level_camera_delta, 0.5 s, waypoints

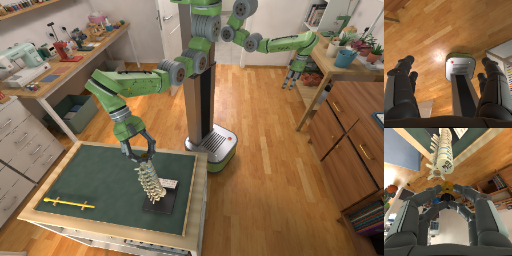R -184 481 332, 30 89 -34, 76 -1 65, 19, tips 18 -18 147, 18 17 147, -18 7 144, -18 -8 144. L 601 637 977, 0 100 0, -63 0 -78, 126, tips 18 74 147, 18 -74 147, -18 -74 147, -18 74 147. Base. Camera 877, -4 72 69, 100 6 0

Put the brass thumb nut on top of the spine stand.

R494495502500493501486t500504499i500495498m500504501r500495501 L501501499 B500500500
